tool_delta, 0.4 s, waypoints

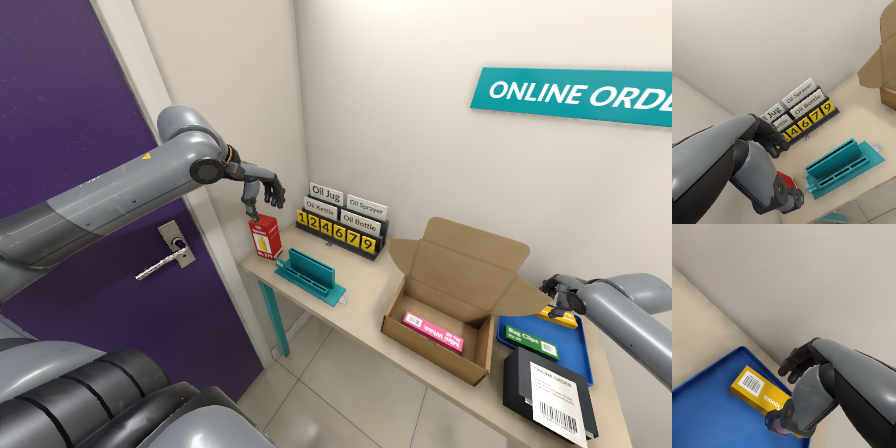R 598 555 363, 1 100 2, 43 -2 90, 49, tips 17 14 124, 27 79 125, 6 79 125, -16 80 121. L -167 297 449, 0 100 0, -50 0 -87, 55, tips 17 -11 124, 27 -83 125, 6 -82 125, -16 -83 121. Base. Camera 610, 0 61 80, 100 0 0

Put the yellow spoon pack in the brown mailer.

R503501529499500501499t500500500i500499500 L501501499500500500501t500500500i500499500r500500500 B500500500
